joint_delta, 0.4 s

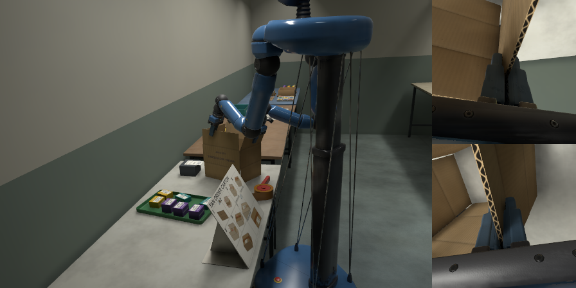R joints -45 -10 124 -17 -97 -49, 367 -21 263, 40 -1 -92, -92 2 -40, 7. L joints -17 17 100 -11 -98 21, 584 109 304, 35 9 -93, -14 99 5, 8. Torso joints 831. Base. Camera -817 1428 850, 69 -66 -30, -71 -71 -7

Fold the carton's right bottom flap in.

R503499506510503483493 L501496513510495488492 B500500500
